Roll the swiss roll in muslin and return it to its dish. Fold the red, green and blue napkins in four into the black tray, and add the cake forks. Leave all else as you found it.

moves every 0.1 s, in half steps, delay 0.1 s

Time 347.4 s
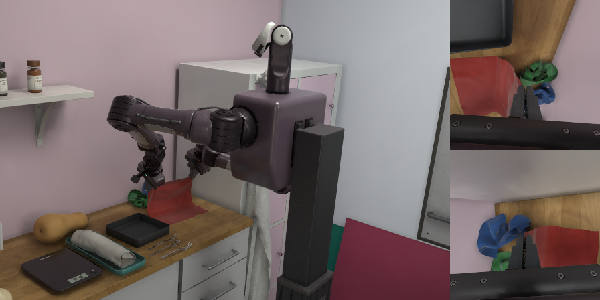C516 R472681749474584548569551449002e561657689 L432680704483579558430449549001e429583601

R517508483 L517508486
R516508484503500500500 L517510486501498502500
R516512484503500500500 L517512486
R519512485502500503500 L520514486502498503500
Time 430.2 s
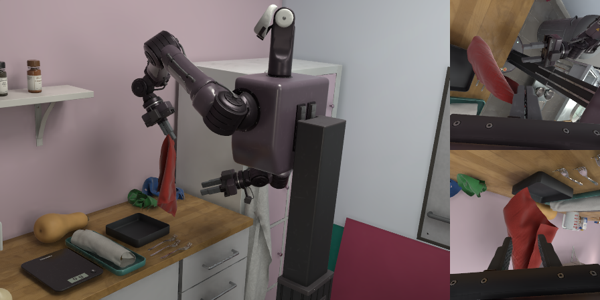C516 R485667676406532509497519402041e589615726 L457622680554581477579442483002e452537623

R503514476481500508500e488514494 L508498494486494498500
R502510479484500509500 L507498495487494499500
R502508482487500506500 L504498495489496498500e508504511
R503508483491500504500 L505498494493496497500
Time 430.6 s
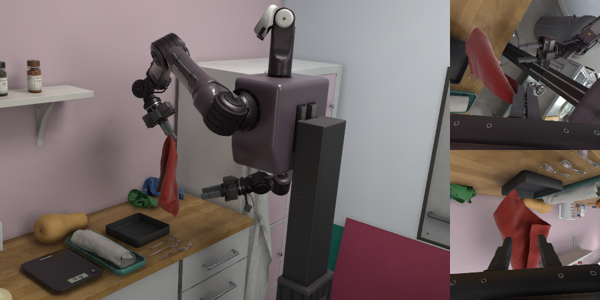C516 R485671671404526504496504400041e587619724 L458622680557576470579439494002e457538628

R502504489493500505500 L504498492496496498500e498500497
R501502492495500503500 L504498495497498500500e499500498
R501500494
hold
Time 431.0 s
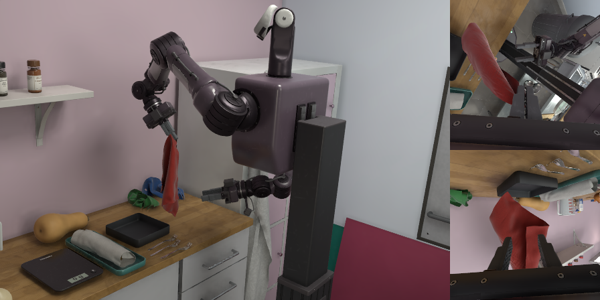C516 R485671670403524503496500400041e587620723 L458622680558575469578438496002e456538627

hold
hold
hold
R499500498
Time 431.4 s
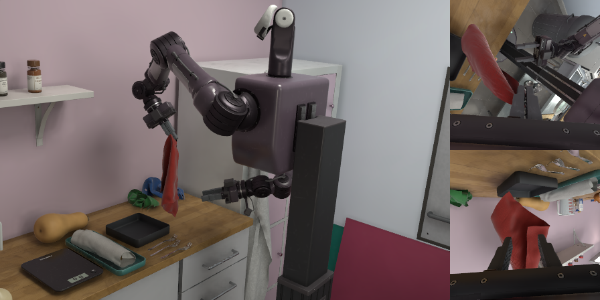C516 R486671670403524503496500400041e587620723 L458622680558575470578438496002e456538627

hold
hold
R499498496
hold
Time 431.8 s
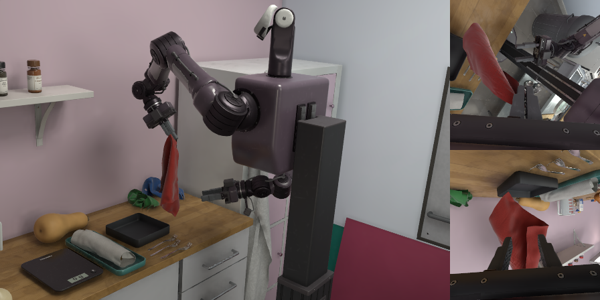C516 R485671670403524504496500400041e587620723 L458622680558575470578438496002e456538627

hold
hold
hold
hold
hold
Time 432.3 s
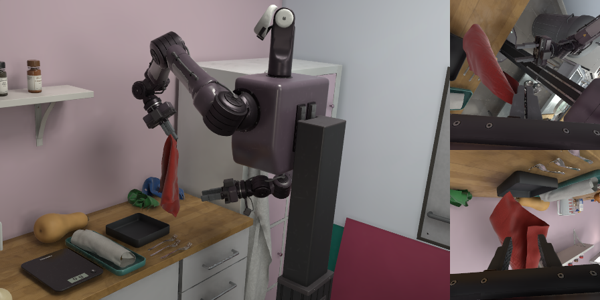C516 R485671670403524503496500400041e587620723 L458622680558575470578438496002e456538627

hold
hold
hold
hold
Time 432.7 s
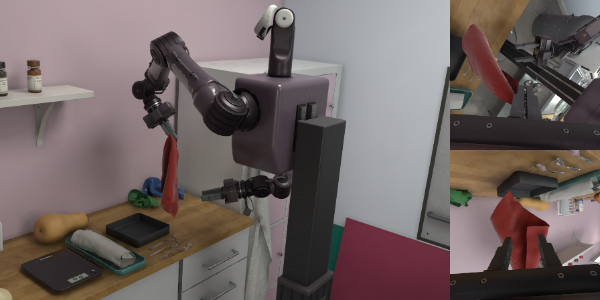C516 R485671670403524503496500400041e587620723 L458622680558575470578438496002e456538627

hold
hold
B500502499
B498512499
B495527500
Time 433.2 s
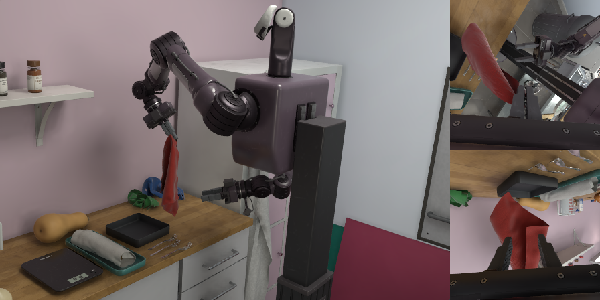C516 R485671670403524504496500400041e587620723 L458622680558575469578438496002e456538627

B492540501
B490546501
B491544501
B493534500
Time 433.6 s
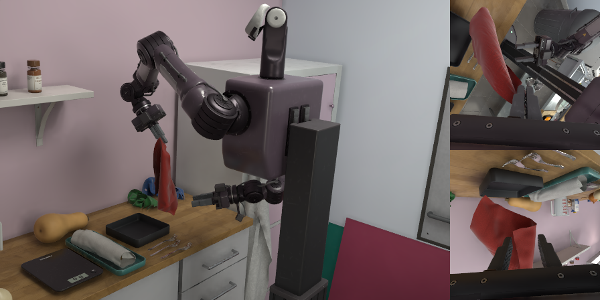C516 R476671653403524503497500400041e578621709 L449622662558575470578438496002e448537612

B496519500
hold
hold
R507500507
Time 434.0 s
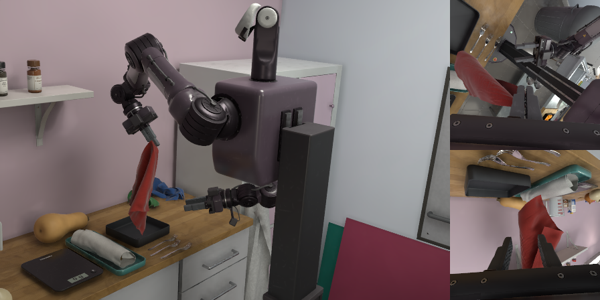C516 R472671647403524504496500400041e574620700 L446622656558575470578438496002e444538604

hold
hold
hold
hold
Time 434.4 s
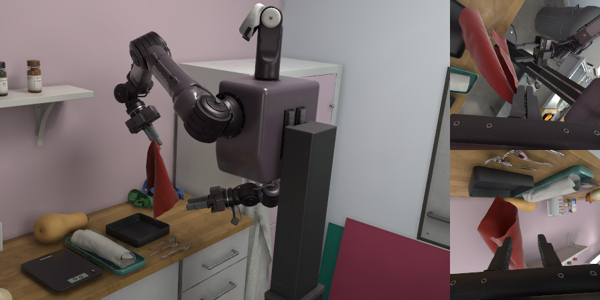C516 R473671647403524503497500400041e574621700 L446622657558576470578438496002e443537604

hold
hold
hold
hold
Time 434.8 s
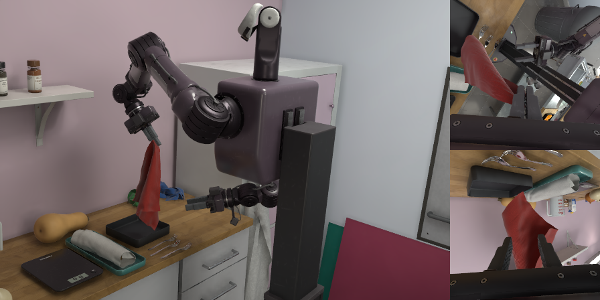C516 R473671648403524503496500400041e574620700 L446622657558575470578438496002e444538604

hold
hold
hold
hold
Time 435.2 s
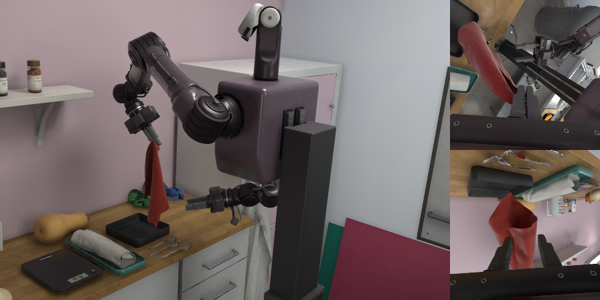C516 R473671647403524503496500400041e574620700 L446622657558575470578438496002e444537604

hold
hold
hold
hold
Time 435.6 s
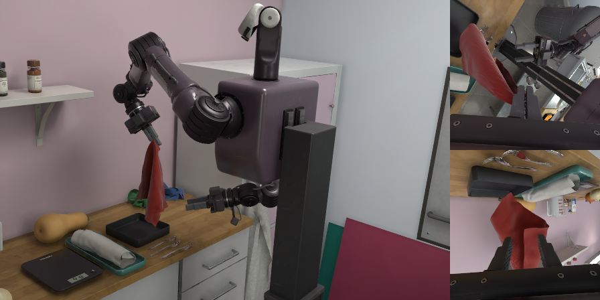C516 R473671648403524503496500400041e574620700 L446622657558575470578438496002e444538604

hold
hold
hold
hold
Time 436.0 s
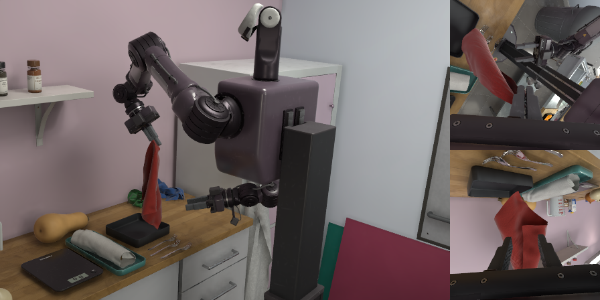C516 R473671647403524503496500400041e574620700 L446622657558575470578438496002e444538604

hold
hold
hold
hold
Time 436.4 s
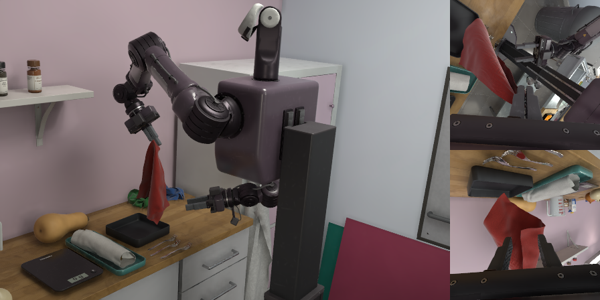C516 R473671648403524503496500400041e574620700 L446622657558575470578438496002e444538604

hold
hold
hold
hold
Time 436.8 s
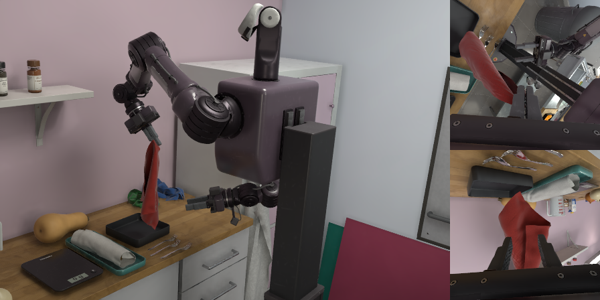C516 R473671648403524503496500400041e574620700 L446622657558575470578438496002e444538604

hold
hold
hold
hold
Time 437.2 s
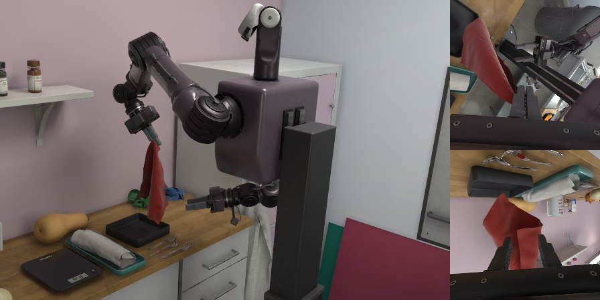C516 R473671648403524503496500400041e574620700 L446622657558575470578438496002e444538604

hold
hold
hold
hold
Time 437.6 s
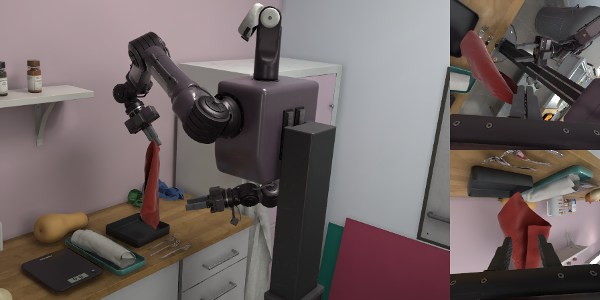C516 R473671648403524503496500400041e574620700 L446622657558575470578438496002e444538604

hold
hold
hold
hold
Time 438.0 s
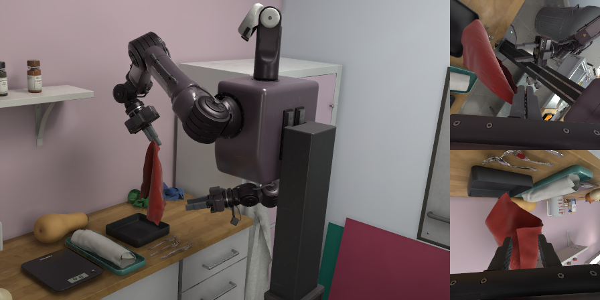C516 R473671648403524503496500400041e574620700 L446622657558575470578438496002e444538604

hold
hold
hold
hold
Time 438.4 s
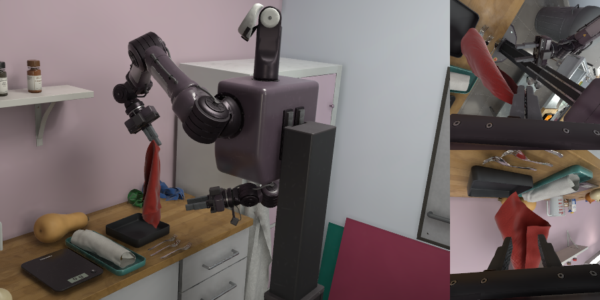C516 R473671648403524503496500400041e574620700 L446622657558575470578438496002e444538604

Re506502498
Re526506489
Re539508480
Re543508477
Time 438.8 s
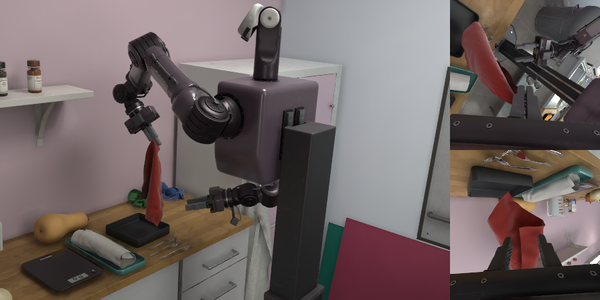C516 R473671647403524503496500400041e580622698 L446622657558575470578438496002e444537604

Re543508475
Re540508474
Re538508471
Re537510469
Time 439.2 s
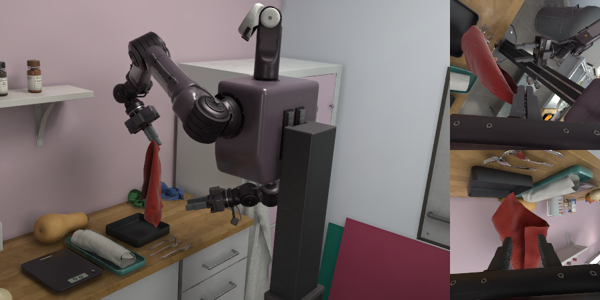C516 R473671647403524503496500400041e587623693 L446622657558575470578438496002e444537604

Re534510469
Re533508467
Re531508464
Re531508461
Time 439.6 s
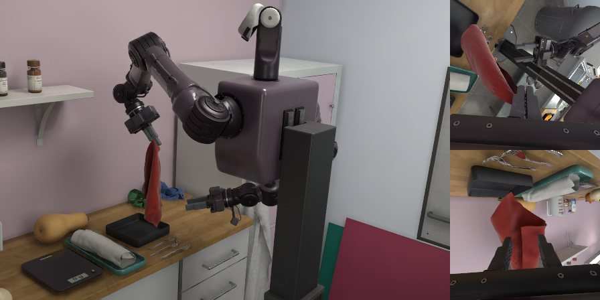C516 R473671647403524503496500400041e595625686 L446622657558575470578438496002e444538604

Re530508459
Re521506468
hold
hold
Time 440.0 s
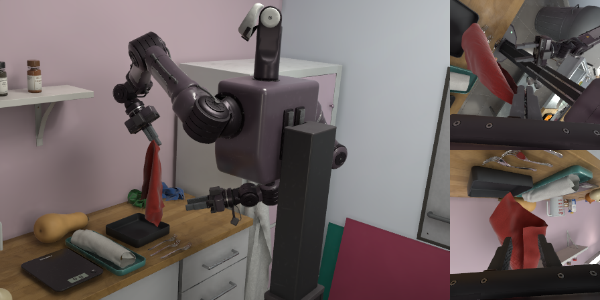C516 R473671647403524503496500400041e602626678 L446622657558575470578438496002e444538604

hold
hold
hold
hold
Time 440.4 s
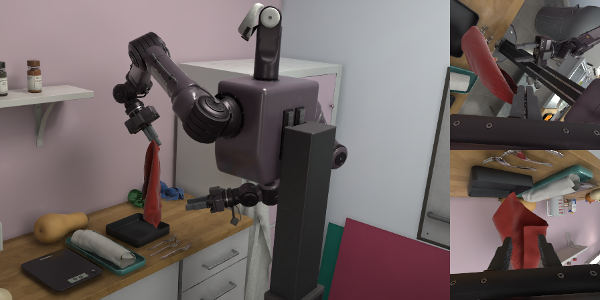C516 R473671648403524503496500400041e602626678 L446622657558575470578438496002e444538604

R499498498500498500500
R497498500500494500500
R496498501500492500500
R492498503502490499500
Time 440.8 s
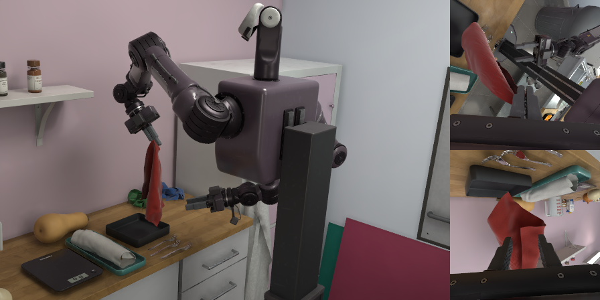C516 R472671648403524500500500400041e601625680 L446622657558575470578438496002e444538604

R492496503502488499500
R492496503500486500500
R492496503500484500500
R491496504502482499500
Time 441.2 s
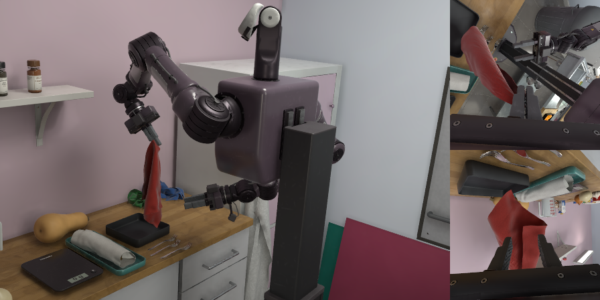C516 R470671649403524491509500400041e600623683 L446622657558575470578438496002e444538604

R489496505500482497500
R489496505499482498500
R490496507500482500500
R489494505502480499500
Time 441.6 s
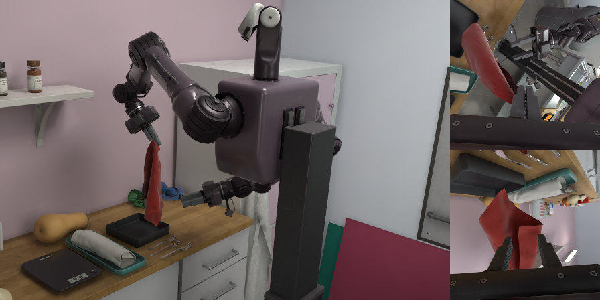C516 R468670651406525478522500403041e598620689 L446622657558575470578438496002e444538604

R489494505500480497500
R489496505502482499500
R491496504500482500500
R491496504500482500500
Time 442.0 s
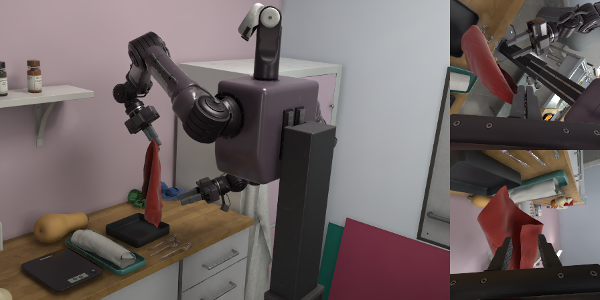C516 R465669653411526463538500407041e594617694 L446622657558575470578438496002e444537604

R492496506502484499500
R493496505502486499500
R494496502499488498500
R496496501499490498500
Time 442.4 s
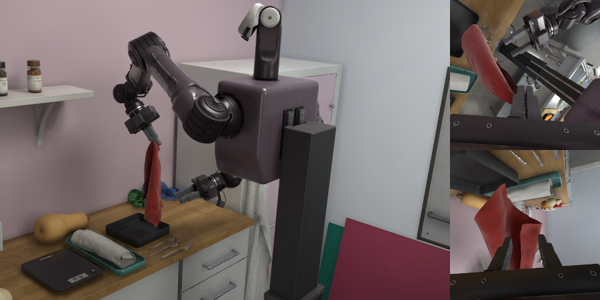C516 R464669654415527455547500412041e591616696 L446622657558575470578438496002e444537604

R496496501500490500500
R497498500
R499498498502496499500
hold
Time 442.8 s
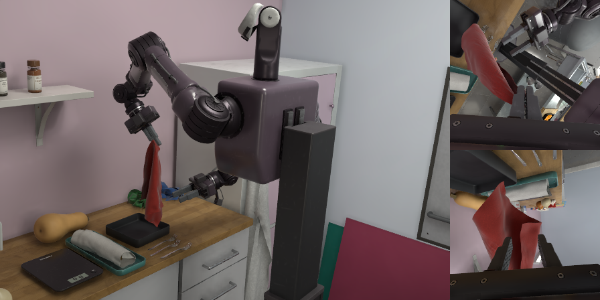C516 R463668655418527450552499415041e589616698 L446622657558575470578438496002e444537604

hold
hold
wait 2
R498500497
hold
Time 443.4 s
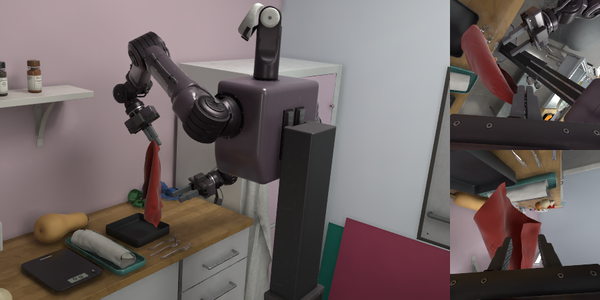C516 R463668655418528449553500415041e589616698 L446622657558575470578438496002e444537604

hold
hold
R502498496
hold
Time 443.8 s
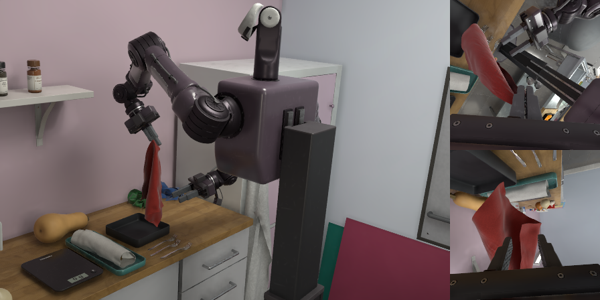C516 R463668655418528449553500415041e588616698 L446622657558575470578438496002e444537604

R497500495
R493500493500496500500
R487502492500494500500
R483504490500492500500
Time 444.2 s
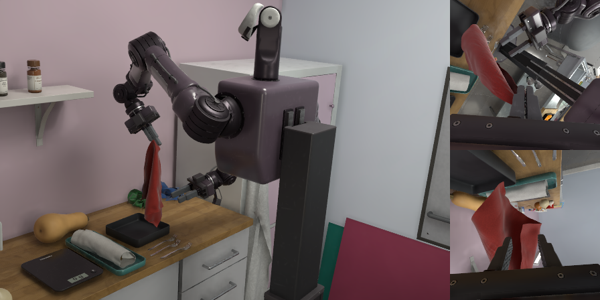C516 R461669655419528448554500416041e588617698 L446622657558575470578438496002e444537604

R479504488500492500500
R478504486500492500500
R477506484500492500500
R480506485500494500500
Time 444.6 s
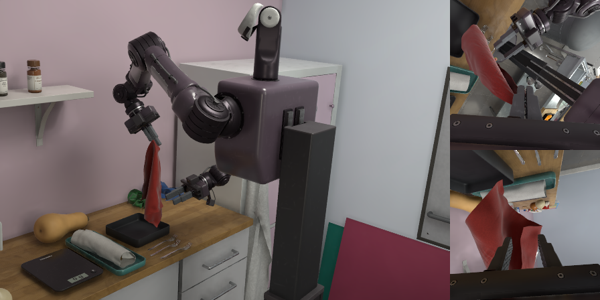C516 R457670652423527443559500419041e582620698 L446622657558575470578438496002e444537604

R482504485501496502500
R484504484501496502500
R483504483
R482506481502498499500
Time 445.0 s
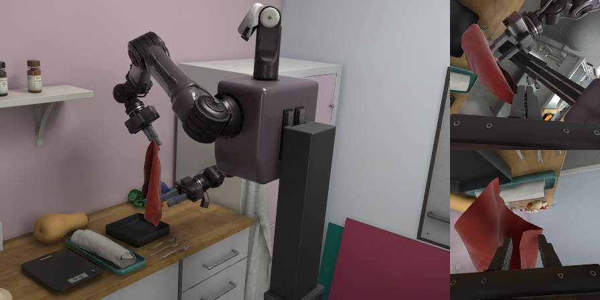C516 R452671650424527440562500422041e577623698 L446622657558575470578438496002e444537604

R482506481
R482506481500498500500
R482506481
R484506484
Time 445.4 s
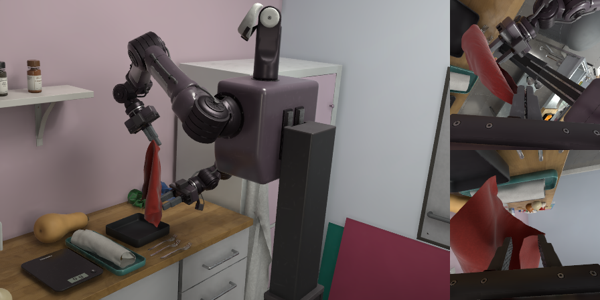C516 R448673646425527439563500423041e572625696 L446622657558575470578438496002e444537604

R488504486
R488502486500498500500
R492502489
R495502493
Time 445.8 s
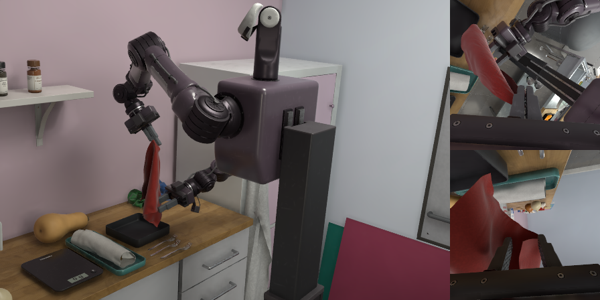C516 R445674643426527438564500423041e568628695 L446622657558575470578438496002e444537604

hold
hold
hold
hold
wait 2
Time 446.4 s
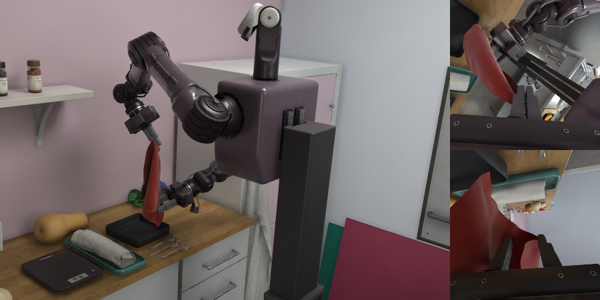C516 R445674643426527438564500423041e567628695 L446622657558575470578438496002e444537604

hold
hold
hold
hold
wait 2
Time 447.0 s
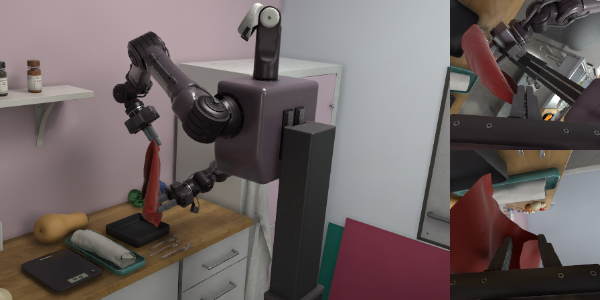C516 R445674643426527438564500423041e567628695 L446622657558575470578438496002e444537604

hold
R501498494500500500493
R501498492
R503500490
R503500490
R503500490
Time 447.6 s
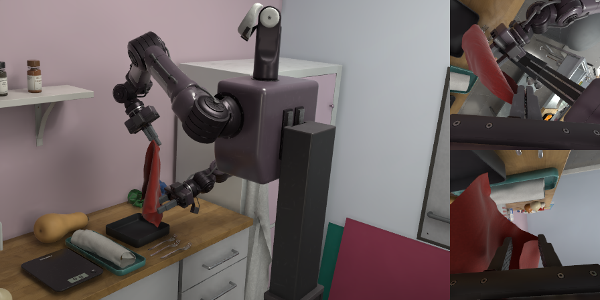C516 R445675642426527438564500423038e568628694 L446622657558575470578438496002e444537604

R501500492502500499493
R501500492
R504498492500500500493
R504500492
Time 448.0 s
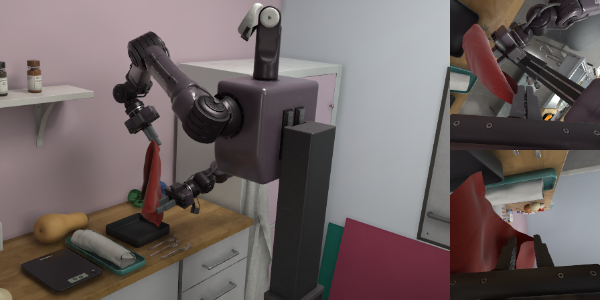C516 R445675641426528438564500423020e568628694 L446622657558575470578438496002e444537604

R503500493500500500493
hold
R502498496500500500496
hold
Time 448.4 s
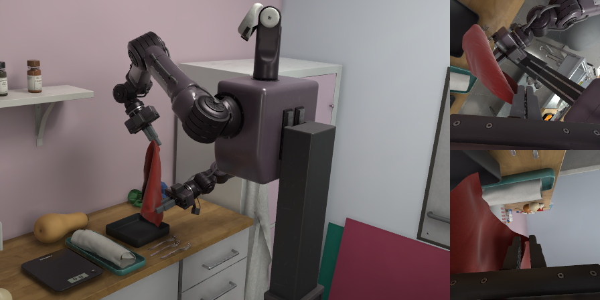C516 R446675640426527438564500423007e568628694 L446622657558575470578438496002e444537604

R500498497500500500497
hold
R501498494500500500497
hold
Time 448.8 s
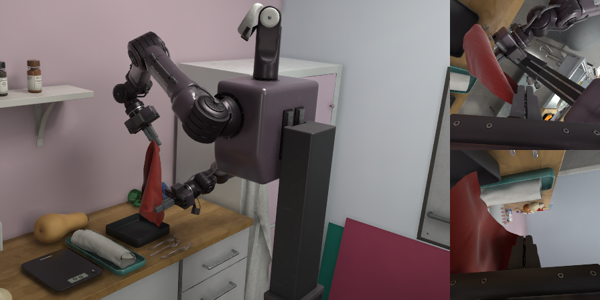C516 R446675640426527438564499423002e568628694 L446622657558575470578438496002e444537604

hold
R500500497501500502504
hold
hold
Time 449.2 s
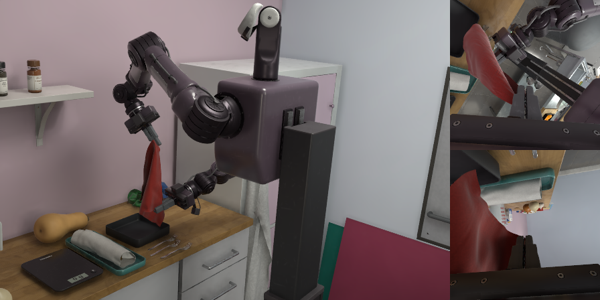C516 R446675639426527438564500423002e568629694 L446622657558575470578438496002e444537604

hold
hold
hold
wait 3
Re502518482
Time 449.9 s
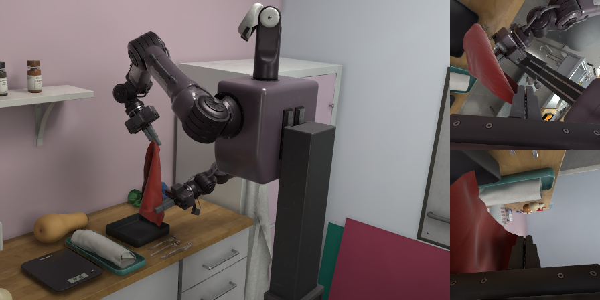C516 R446675639426527438564500423002e568629694 L446622657558575470578438496002e444537604

Re508532463
Re508536453
Re504536451
Re500534448
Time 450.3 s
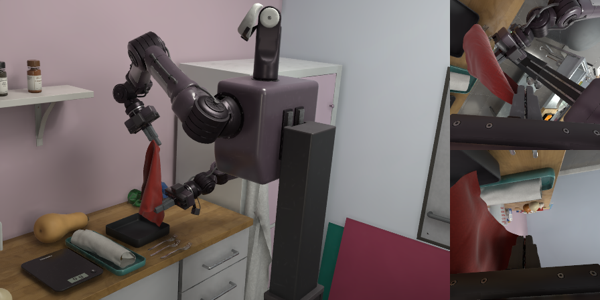C516 R446675639426527438564500423002e571634687 L446622657558575470578438496002e444537604

Re497534446
Re493532441
Re489530439
Re485526440
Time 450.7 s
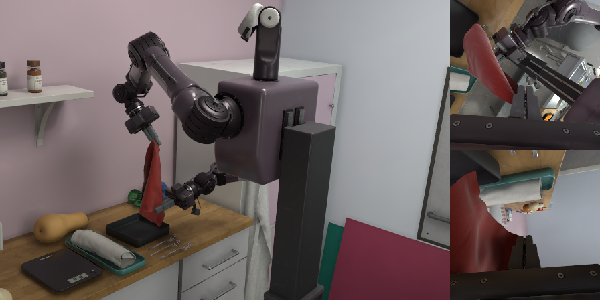C516 R446675639426527438564500423002e571641675 L446622657558575470578438496002e444537604

Re479524439
Re476520441
hold
hold
